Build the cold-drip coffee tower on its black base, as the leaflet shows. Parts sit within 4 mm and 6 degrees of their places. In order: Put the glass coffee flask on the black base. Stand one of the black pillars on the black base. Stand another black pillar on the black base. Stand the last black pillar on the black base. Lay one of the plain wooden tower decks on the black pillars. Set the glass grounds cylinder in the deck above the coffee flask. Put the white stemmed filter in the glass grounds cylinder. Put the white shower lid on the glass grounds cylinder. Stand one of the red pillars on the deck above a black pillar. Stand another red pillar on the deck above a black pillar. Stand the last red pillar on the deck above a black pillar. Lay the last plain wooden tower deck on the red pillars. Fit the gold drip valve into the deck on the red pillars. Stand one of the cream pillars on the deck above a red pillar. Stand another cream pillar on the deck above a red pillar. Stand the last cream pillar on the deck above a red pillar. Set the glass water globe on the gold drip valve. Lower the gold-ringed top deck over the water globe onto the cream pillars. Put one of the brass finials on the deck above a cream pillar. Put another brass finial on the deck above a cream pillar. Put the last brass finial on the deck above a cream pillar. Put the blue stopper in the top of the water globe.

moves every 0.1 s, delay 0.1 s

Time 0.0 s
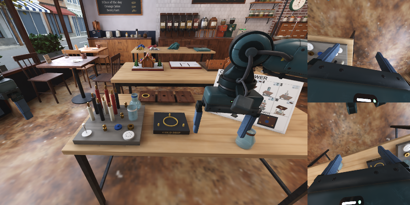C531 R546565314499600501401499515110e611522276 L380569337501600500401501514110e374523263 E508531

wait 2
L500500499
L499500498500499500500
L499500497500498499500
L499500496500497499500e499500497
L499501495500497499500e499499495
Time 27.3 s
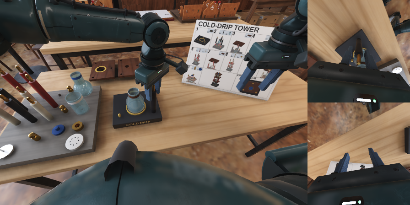C549 R576567320500600500400500502058e629534272 L501584328500600500438500421036e434516297 E489549

L500478500
L500473500
L497466500
L493461499500500500506
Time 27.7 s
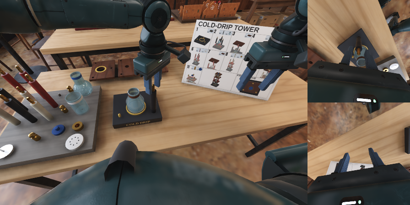C549 R576567320500600500400500502058e629534272 L501574328500600500438500421036e434512296 E489549

L480465498e484482489
L465473497e471484486
L454483496
L449491494
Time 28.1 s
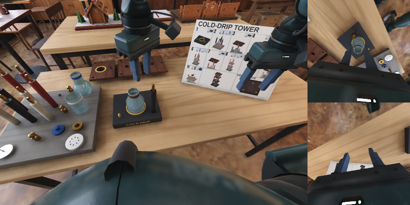C549 R576567320500600500400500502058e629534272 L490560327500600500438501421040e426505292 E489549

L447497494
L447500495
L447503495e460505478
L447505495e463506476
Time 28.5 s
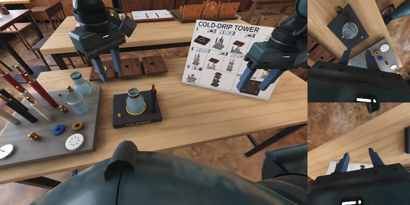C549 R576567320500600500400500502058e629534272 L468559325501600501438501421042e407506284 E489549

L447505495e465508475
L447506494
L448506494
L448507495
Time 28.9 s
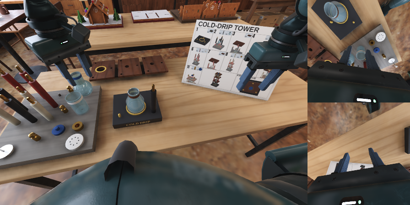C549 R576567320500600500400500502058e629534272 L445561323501600501438501421042e391510273 E489549

L448507495499500501500
L447507495e478511472
L447507495e481510473
L448506495e482511472
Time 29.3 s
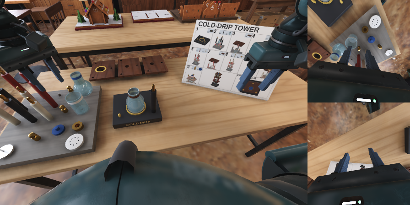C549 R576567320500600500400500502058e629534272 L422564321500600500438500421042e380515261 E489549

L447507495e485512475
L447506495e487512476
L448504495e490510479
L449503495e492508481
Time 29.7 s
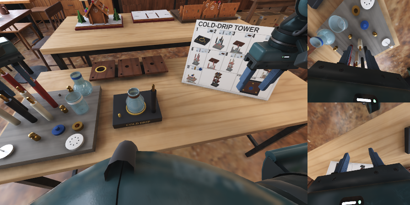C549 R576567320500600500400500502058e629534272 L400567319500600500438500422042e373521250 E489549

L457500495
L468498496
L482498499
L493499500
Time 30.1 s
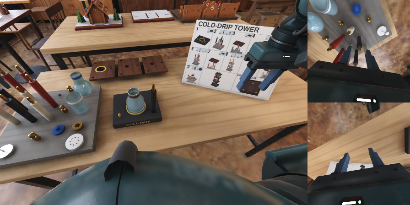C549 R576566320500600500400500502058e629534272 L383567317500600500438500421042e370523244 E489549

hold
hold
hold
L500511500
L500522501
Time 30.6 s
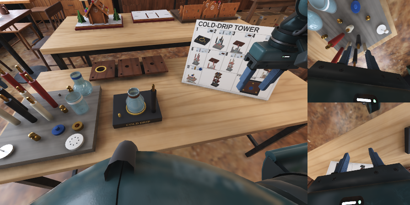C549 R576566320500600500400500502058e629534272 L382567317500600500438500421042e370524244 E489549

L500531500
L500533500
L500529500
L500520500
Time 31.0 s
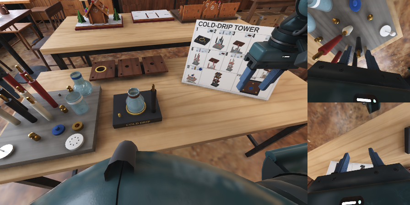C549 R576566320500600500400500502058e629534272 L382580317500600500438500421042e369527243 E489549

L500510500
L500503500
hold
L500500500500500500475
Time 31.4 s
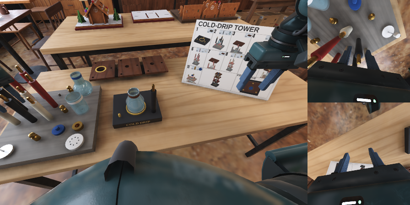C549 R576566320500600500400500502058e629534272 L382584317500600500438500421042e369529243 E489549

hold
hold
hold
hold
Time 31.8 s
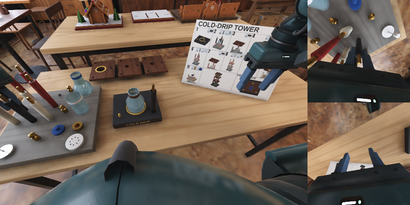C549 R576566320500600500400500502058e629534272 L382584317500600500438500421022e369529243 E489549

hold
L500498500
L500488500
L500476500e501491499
L502462501e503485503
L504451502
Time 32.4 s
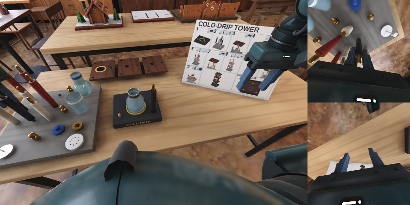C549 R576566320500600500400500502058e629534272 L382579317500600500438500421021e369528243 E489549

L510446504
L517448506
L529457510
L539468514e515478523
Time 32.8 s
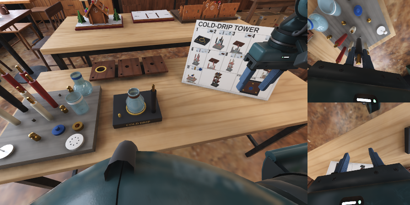C549 R576567320500600500400500502058e629534272 L386558319500600500438500422021e372520247 E489549

L546482517e517481525
L550495518e517487527
L552506518e518492528
L552512518e519494528
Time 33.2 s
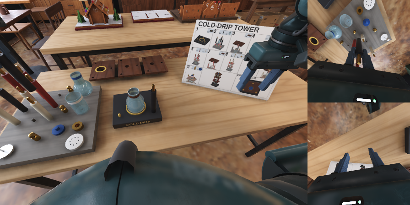C549 R576567320500600500400500502058e629534272 L405549325500600500438500421021e379513258 E489549

L551517518e520497529
L550518518e522498529
L549520518
L549521518
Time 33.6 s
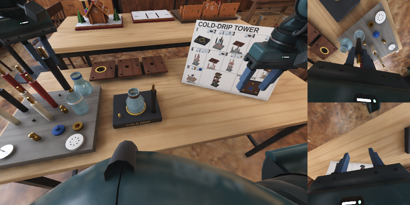C549 R576567320500600500400500502058e629534272 L427555333500600499438499421021e388511270 E489549

L549522518
L548522517
L548521517e533504526
L549521517e537504525
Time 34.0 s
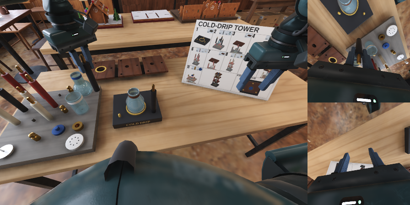C549 R576567320500600500400500502058e629534272 L448564340500600499438499421021e400513283 E489549

L550519518e540507524
L548517517e541509522
L540512514
L529508510501500500500
